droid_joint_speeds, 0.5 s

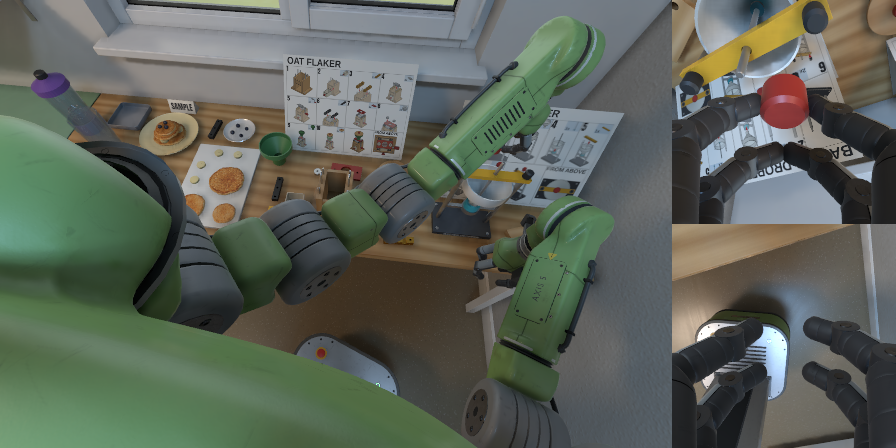R joints 0 -35 86 56 133 133 -145, 452 -193 914, 4 3 -100, 10 -99 -3, 27, tips 18 -22 147, 18 21 147, -18 21 146, -18 -21 147. L joints -27 50 14 59 127 129 59, 682 -81 1081, 36 -6 -93, 17 99 1, 26, tips 18 21 146, 18 -21 146, -18 -6 141, -18 6 141. Torso joints 739. Base. Head 27 62. Camera 91 28 1566, 41 22 -88, 46 -89 0

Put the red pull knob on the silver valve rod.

[0.00, 0.00, 0.00, 0.00, 0.00, 0.00, 0.00, 0.78, 0.000, 0.000, 0.000, 0.000, 0.000, 0.000, 0.000, 0.000, 0.000, 0.000, 0.000, 0.000, -0.08, 0.27, -0.21, -0.27, 0.16, -0.31, 0.29, 0.91, 0.000, 0.000, 0.000, 0.000, 0.000, 0.000, 0.000, 0.000, 0.000, 0.000, 0.000, 0.000, 0.000, 0.000, 0.000, 0.000, 0.00, 0.00]
